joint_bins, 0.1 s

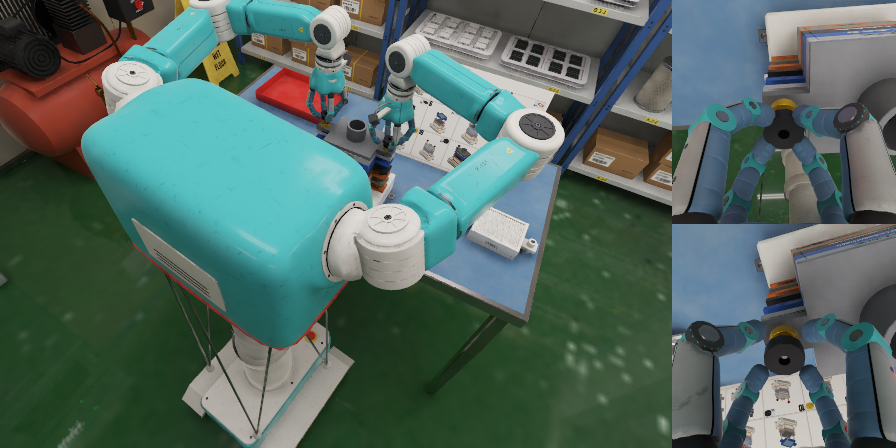R joints 90 39 -69 99 95 -94 41, 431 -83 229, 0 0 -100, 78 62 0, 40, tips 0 -27 123, 27 0 123, 0 27 123, -27 0 124. L joints 86 40 -64 105 -85 97 42, 408 92 235, 0 -1 -100, 75 -66 0, 22, tips 0 18 122, 18 0 122, 0 -17 122, -17 0 122. Torso joints 456. Base. Camera -266 -366 836, 53 31 -79, 57 -82 6

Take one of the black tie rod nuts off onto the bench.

129 128 127 128 128 128 174 81 128 128 128 128 128 128 128 128 128 128 128 128 129 129 127 129 129 127 173 15 128 128 128 128 128 128 128 128 128 128 128 128 128 128 128 128
